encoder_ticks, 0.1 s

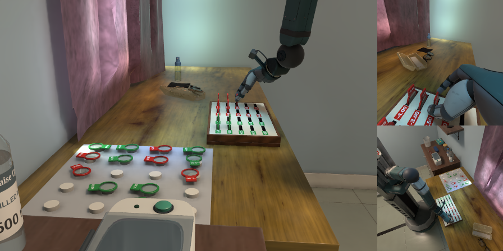R joints 23 62 110 -43 49, 608 -198 62, 53 27 -80, 49 -87 3, 16, tips 15 25 124, 15 69 125, 7 43 71. Torso joints 714. Base. Camera 85 833 354, 54 -77 -33, -82 -58 0
2314,2755,3296,1554,2609,16,15,25,124,15,69,125,7,43,71,714,0,0,2048

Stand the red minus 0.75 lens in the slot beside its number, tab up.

2314,2754,3296,1554,2609,17,15,24,124,15,69,125,6,43,74,714,0,0,2048
